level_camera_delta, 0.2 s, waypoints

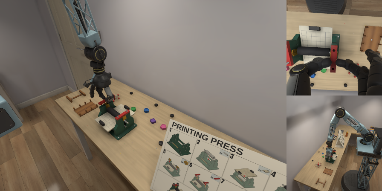R -243 492 693, -1 100 -2, -73 1 69, 10, tips 0 -20 158, 30 101 173, 0 14 161, -30 101 173. Base. Camera 640, -2 56 83, 100 3 0

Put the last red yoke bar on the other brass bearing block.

R501505499500500500490t500504498i500500500m500495497r500501499
